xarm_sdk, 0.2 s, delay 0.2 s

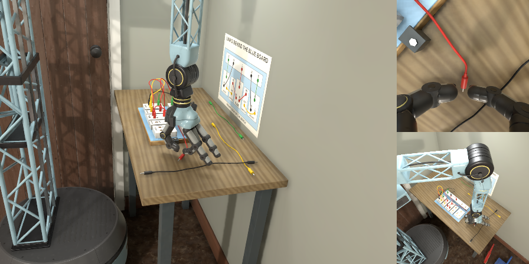R 487 -345 29, 3 -3 -100, 74 -67 5, 14, tips 0 -20 157, 30 125 157, 0 17 160, -30 123 158. Camera 266 -1342 616, 24 86 -44, 97 -23 8
arm.set_servo_cartesian([487.3, -345.4, 29.1, 177.4, 0.0, 48.1])
arm.set_gripper_position(76)
arm.move_thumb(0.0, -19.9, 157.4)
arm.move_index(30.3, 124.5, 157.0)
arm.move_middle(0.0, 17.0, 159.8)
arm.move_ring(-30.3, 123.4, 158.2)

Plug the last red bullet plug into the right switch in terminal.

arm.set_servo_cartesian([488.1, -345.1, 27.3, 177.3, 0.0, 47.3])
arm.move_thumb(0.0, -20.3, 156.6)
arm.move_middle(0.0, 17.0, 159.9)
arm.move_ring(-30.3, 125.4, 156.0)
